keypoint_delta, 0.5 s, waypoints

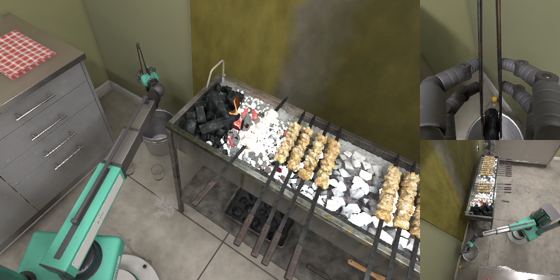R -348 1083 1292, -42 28 86, 90 0 44, 22, tips 19 -19 145, 18 20 145, -18 22 145, -18 -21 144. Camera 1785, 2 80 60, 100 -2 0

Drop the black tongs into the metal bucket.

R500539499513496508486496495t500512496i500481492m500485495r500517494
